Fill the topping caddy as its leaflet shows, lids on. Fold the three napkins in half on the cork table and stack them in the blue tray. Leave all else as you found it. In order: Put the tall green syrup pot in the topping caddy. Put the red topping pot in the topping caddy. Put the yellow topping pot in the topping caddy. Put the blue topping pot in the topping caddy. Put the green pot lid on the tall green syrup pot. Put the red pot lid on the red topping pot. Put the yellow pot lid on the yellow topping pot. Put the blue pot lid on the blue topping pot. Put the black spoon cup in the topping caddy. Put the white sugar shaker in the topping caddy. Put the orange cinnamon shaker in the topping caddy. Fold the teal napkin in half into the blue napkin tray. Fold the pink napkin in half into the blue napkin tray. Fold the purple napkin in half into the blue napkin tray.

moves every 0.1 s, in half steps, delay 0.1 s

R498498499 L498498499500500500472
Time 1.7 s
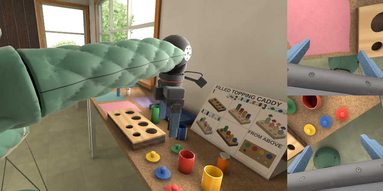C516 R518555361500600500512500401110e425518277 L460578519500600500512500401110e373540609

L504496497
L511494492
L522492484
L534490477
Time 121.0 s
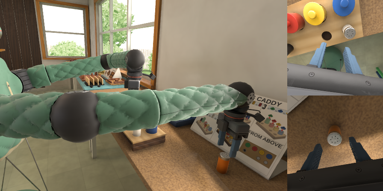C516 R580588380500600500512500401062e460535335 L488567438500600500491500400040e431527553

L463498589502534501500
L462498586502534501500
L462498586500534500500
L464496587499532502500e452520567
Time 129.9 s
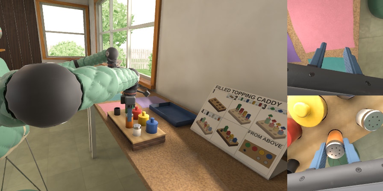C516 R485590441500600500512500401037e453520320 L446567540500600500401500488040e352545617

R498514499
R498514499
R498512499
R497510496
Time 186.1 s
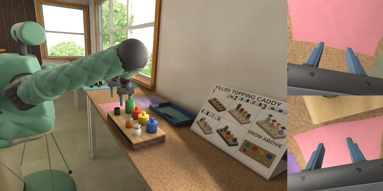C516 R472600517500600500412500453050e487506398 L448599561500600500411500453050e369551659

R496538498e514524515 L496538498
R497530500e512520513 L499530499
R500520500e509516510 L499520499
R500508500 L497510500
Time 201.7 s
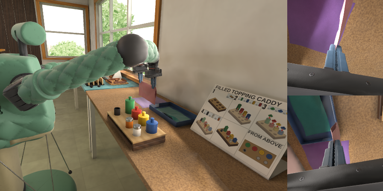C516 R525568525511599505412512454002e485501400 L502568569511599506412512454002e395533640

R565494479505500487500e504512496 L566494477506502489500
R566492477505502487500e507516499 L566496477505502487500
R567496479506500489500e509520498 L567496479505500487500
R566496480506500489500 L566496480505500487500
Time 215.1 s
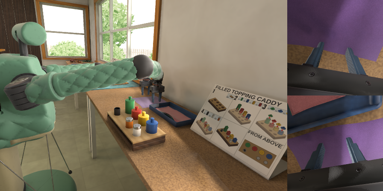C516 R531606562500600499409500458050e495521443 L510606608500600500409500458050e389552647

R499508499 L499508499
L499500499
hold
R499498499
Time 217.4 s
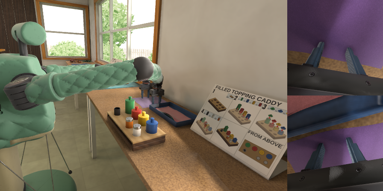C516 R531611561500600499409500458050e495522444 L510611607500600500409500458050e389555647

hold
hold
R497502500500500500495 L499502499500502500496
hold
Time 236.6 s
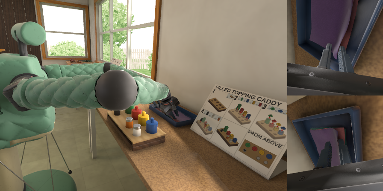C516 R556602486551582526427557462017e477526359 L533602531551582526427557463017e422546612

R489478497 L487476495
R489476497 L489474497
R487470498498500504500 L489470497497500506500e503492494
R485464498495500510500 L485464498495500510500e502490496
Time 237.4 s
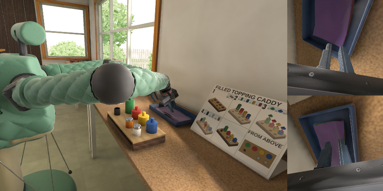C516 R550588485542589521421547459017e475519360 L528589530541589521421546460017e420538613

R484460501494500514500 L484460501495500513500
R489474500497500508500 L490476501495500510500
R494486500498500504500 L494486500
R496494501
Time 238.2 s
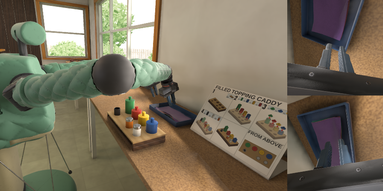C516 R548581485533593517418538458017e475516362 L525582530533593517417537458017e420536613

R490478498500500500540 L490478498500500500540
R483462496500500500540 L483464496500500500540
R479450495500500500540 L479450495500500500540
R475438493500500500540e493484498 L475438493500500500536
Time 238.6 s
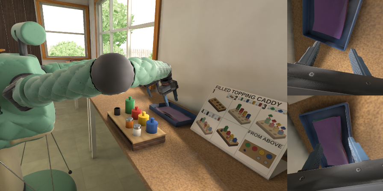C516 R546576485534593517418538457080e474514360 L523576529533593517417537459084e419533613

R472434490500500500519e490480498 L473434492
R468430492 L468432492
R462434489 L462432489
R458440487497500503500 L457440485500500503500e496474496
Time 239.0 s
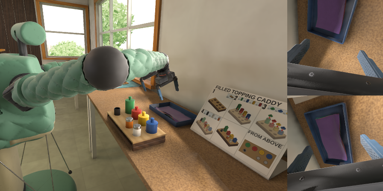C516 R539560482534593517418538457110e469511356 L516561527533593517417537458110e417526614

R454446485495500507500 L454446483497498506500e497476494
R450454484494500511500 L448454482495498510500e500488494
R446464482494502514500 L446464482494500514500e500496497
R444470481494502514500 L446470482494500514500e502496496
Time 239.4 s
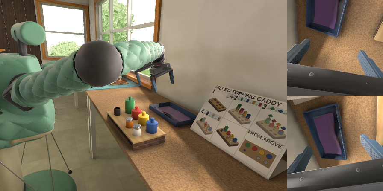C516 R530552479528595514416532456110e466508354 L507552523528595515415532457110e416521614

R443472479494500514500 L443472479494500514500e502496496
R446476482492500512500 L446478479492500512500e502498496
R451480485494500511500 L453480484494500511500e496486498
R464484490494500508500 L464484490497500508500e494476497
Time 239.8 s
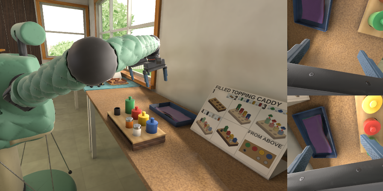C516 R518547474519598509413521456110e463506351 L495547518519598510413521456110e414517615

R476488492497500506500 L475488493497500506500e496478496
R486494497 L486494497e499490496
Le505502493
hold
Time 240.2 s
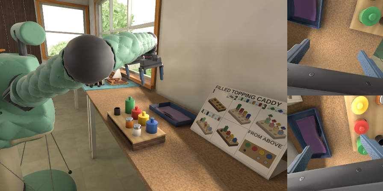C516 R514545472516598508412518455110e463506350 L491545517516598508412518455110e412513615

hold
hold
hold
hold
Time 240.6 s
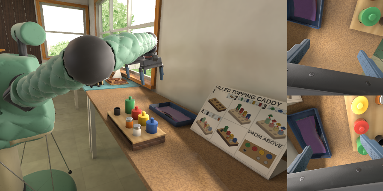C516 R514545473516598508412518455110e463506350 L491545517515598508412517455110e412513615

hold
hold
hold
hold
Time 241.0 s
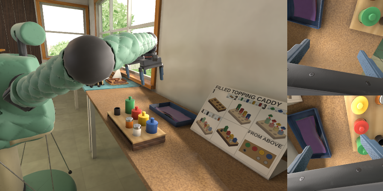C516 R514545472516598508412518455110e463506350 L491545517515598508412517455110e412513615

hold
hold
hold
hold
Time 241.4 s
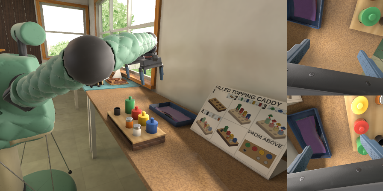C516 R514545472516598508412518455110e463506350 L491545517515598508412517455110e412513615

done
